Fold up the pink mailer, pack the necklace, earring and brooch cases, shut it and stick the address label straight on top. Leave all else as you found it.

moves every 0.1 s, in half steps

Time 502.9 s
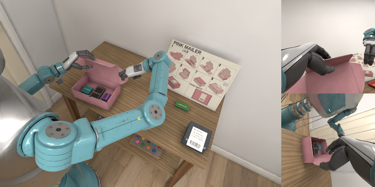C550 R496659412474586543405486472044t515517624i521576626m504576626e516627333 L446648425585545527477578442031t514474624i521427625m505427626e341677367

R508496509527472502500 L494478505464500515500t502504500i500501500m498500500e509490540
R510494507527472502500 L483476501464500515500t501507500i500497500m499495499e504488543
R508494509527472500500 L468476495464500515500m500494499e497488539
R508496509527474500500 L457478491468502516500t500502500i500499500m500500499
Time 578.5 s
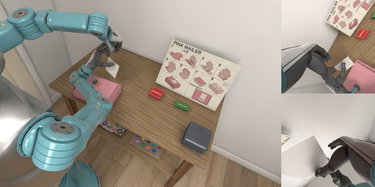C550 R472639432592461493488457590096t517493623i521604625m504606626e467649354 L474629423477596514439497421032t515476624i521430625m504430625e398589407

hold
hold
hold
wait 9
Rt501500500
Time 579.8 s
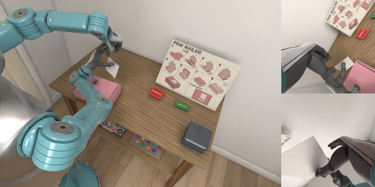C550 R472639432592461493488457590096t516493623i521604625m504606626e467649354 L474629423477596514439497421032t515476624i521430625m504430625e398589407

hold
hold
hold
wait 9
Rt499500500
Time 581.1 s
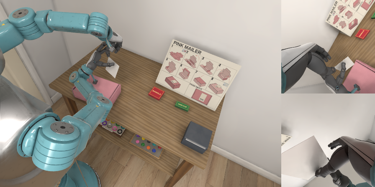C550 R472639432592461493488457590096t517493623i521604625m504606626e467649354 L474629423477596514439497421032t515476624i521430625m504430625e398589407

hold
hold
hold
hold
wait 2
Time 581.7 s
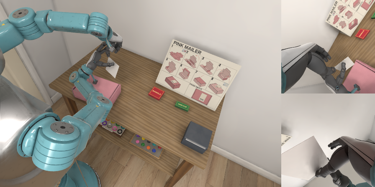C550 R472639432592461493488457590096t516493623i521604625m504606626e467649354 L474629423477596514439497421032t515476624i521430625m504430625e398589407

L498514501502500501500t500497500i500503500m500503500
L493530504504500501500t500496499i500502500m500501500
L492536506504500501500t501488497i500507498m500503499
L492536506504500501500t500497500i500503500m500503500
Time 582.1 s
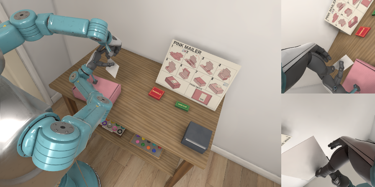C550 R472639432592461493488457590096t516493623i521604625m504606626e467649354 L473634424476596517439499421021t516470623i521435624m504432624e397592408

L494530505t500498500m500501500
L494526505t500494499i500504500m500503500
L495520503t499501501i500500501m500502501
Rt501500500 L497516503t500495499i500504499m500502500
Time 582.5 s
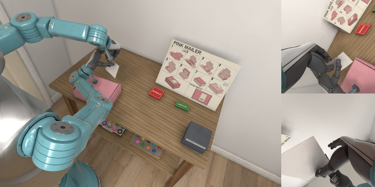C550 R472639432592461493488457590096t516493623i521604625m504606626e467649354 L472640425476595517439499421017t516468623i521437625m504435625e396595409

L498510501t499505502i500498501m500500501
hold
hold
Lt500498500i500503500m500503500
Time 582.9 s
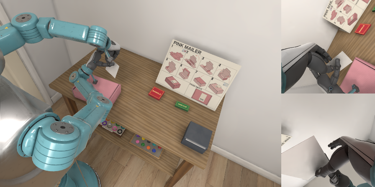C550 R472639432592461493488457590096t517493623i521604625m504606626e467649354 L472640425476595518439499421021t515471625i521436626m504434626e396596410

Lt500494500i500506500m500506500
hold
Lt500495500i500506500m500506500
Lt500495500i500506500m500506500
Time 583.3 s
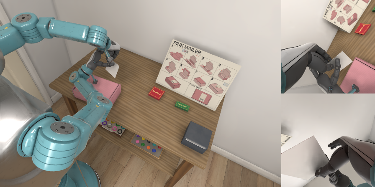C550 R472639432592461493488457590096t517493623i521604625m504606626e467649354 L472640425476595517439499421008t515465625i521442626m504441626e396596410

Lt500495500i500506500m500506500
Lt500495500i500506500m500506500
Lt500494499m500505499
Rt499500500 Lt501492497i500507497
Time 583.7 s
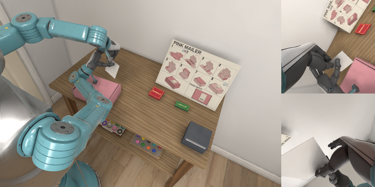C550 R472639432592461493488457590096t517493623i521604625m504606626e467649354 L472640425476595517439499421000t515461625i521447626m504447626e396596410

Lt502483493i499513494m500505496
Lt503474488i498518491m500508495
Lt503474488m500509495
hold
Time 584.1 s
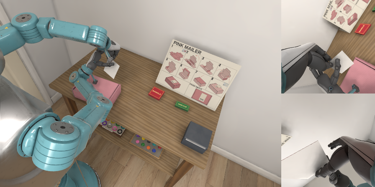C550 R472639432592461493488457590096t516493623i521604625m504606626e467649354 L472640425476595517439499421000t515459624i522449625m504448625e396596410

Lt503476489
Lm501508496
hold
Rt501500500
hold
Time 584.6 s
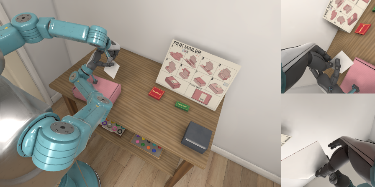C550 R472639432592461493488457590096t516493623i521604625m504606626e467649354 L472640425476595517439499421000t515459624i522449625m504448625e396596410

hold
hold
hold
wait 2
L503498503
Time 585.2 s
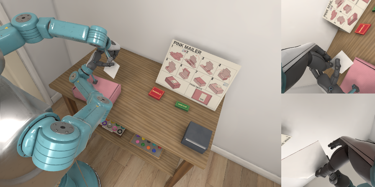C550 R472639432592461493488457590096t516493623i521604625m504606626e467649354 L472640425476595517439499421000t515459624i522449625m504448625e396596410

L504498507
L506498508
L506496508
L508496509
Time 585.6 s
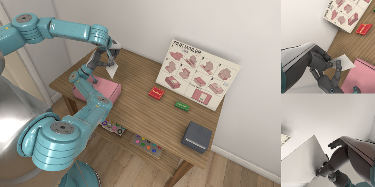C550 R472639432592461493488457590095t516495624i521604625m504606626e467649354 L473640427476595517439499421000t515459624i522450625m504448625e397596409

L507494510
L509492513502500499500
Rt502497499 L509492513
L508492515
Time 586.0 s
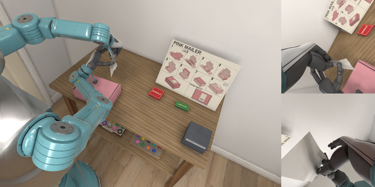C550 R472638432592460493488457590091t516499624i521604625m504606626e467649354 L475639429476595518439500421000t515459624i522450625m504448625e398595408

L508492515
L505492510
Rt499495500
Rt498495500
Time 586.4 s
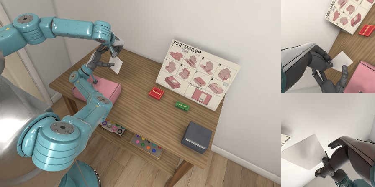C550 R472639432592461493488457590096t517492623i521604625m504606626e467649354 L476638431476595518439500421000t515459624i522450625m504448625e399595407

hold
Rt499497500
hold
hold
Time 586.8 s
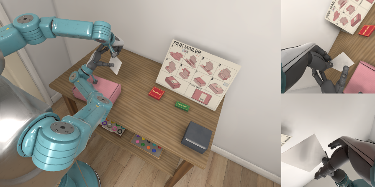C550 R472639432592461493488457590096t516488623i521604625m504606626e467649354 L476638431476595518439500421000t515459624i522450625m504448625e399595407

hold
R461514478494496507500t500505501i500499500m500499499 L488502511503500497500
R426530455490492514500t500511502i500493501m500494500 L476502524506498493500e470494525
R421536450486490519500t499516501i500489500m500489499 L469502528507498492500
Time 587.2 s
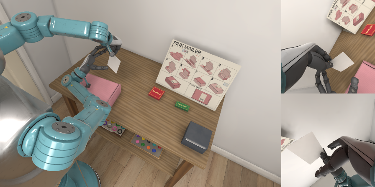C550 R463643426594467499487461591091t516495624i521598627m504603625e466653351 L473638434479596521440504420000t515459624i522450625m504448625e396595410

R441532460484488520500t499514500m500488500 L471500529507498492500
R472528473483488522500t500511500i500496498m500488500 L473504528506498493500
R498526485481486523500t500510500i500494499m500487500 L473504528508498494500
R514524494480486525500t500513500i500489500m500488500e536508483 L471502529509498492500
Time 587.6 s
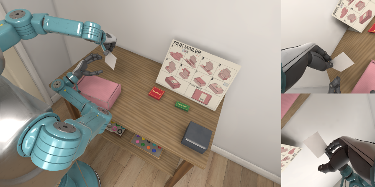C550 R458650422598484512484472595064t515509625i521589625m504587625e467658346 L467639440484595526441512420000t515459624i522450625m504448625e388595415

R520524497479486527500t500513500i500487500m500488500e542502485 L471502529509498492500
R521522500478484527500i500488500m500488500e541504483 L473504529506500493500
R523522499478484527500t500502500i500495500m500495500e538508478 L473504528506500493500
R523522499479484527500t500502500i500495500m500495500e536508477 L471502527509498492500
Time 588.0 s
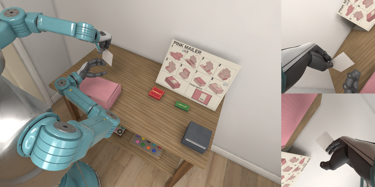C550 R463655422597506524477483596042t515519625i521577625m504575625e475659342 L461639446489594531443520420000t515459624i522450625m504448625e380596419

R523524499479484527500t500499500i500499500m500499500e541498483 L471502527509498492500
R523522500478484527500t500505499i500496500m500498500e542494483 L473504528509498492500
R525522501478486527500t500500499i500499500m499500500e539496482 L473504528507498492500
R525524499479486529500t500505499i500496499m500498499e537498480 L471504527507498492500
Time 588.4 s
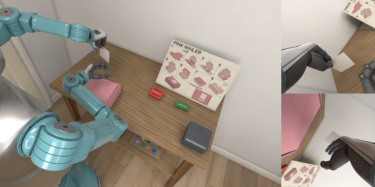C550 R467661422590530532469494595038t515521624i521574625m504574625e484659338 L455640452495593536445528421000t515459624i522450625m504448625e372597422

R525522501479484529500t500498500i501500500m500501500e534500477 L471502527509498492500
R525522501478484527500t500503500i500497500m500499500e528504475 L475504522509498492500
R525522501478484527500t500507499i500495500m500498500 L477508514509498492500
R525522501479484527500t501510498i499493499m500496499 L479512506509498492500
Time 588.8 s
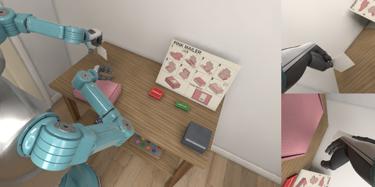C550 R472667422578552535458501591031t515526623i521570625m504572625e490659333 L450641457500591542448536422000t515459624i522450625m504448625e365599424

R525520501479484527500t500497500i500502500m500500501 L479512500511498491500
R523518500478484527500 L481514492512498489500
R518514501477484529500t499492502m500502501 L485516487512498489500
R516510503477484529500 L487520480512498487500t504475489i497517492m501509496
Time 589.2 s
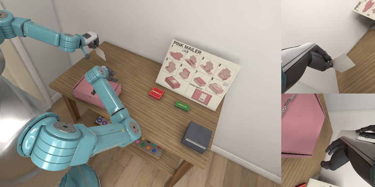C550 R476671423561572533447506585036t515521624i521573625m504573626e497656331 L447644455506586550453547425000t515459624i522450625m504448625e360603425

R516508503478486527500 L489520472512498487500e498518499
R512504501478486527500 L491524466512496487500
R512500501479484529500 L494524463514496487500
R510500501479484529500 L495528459514496487500
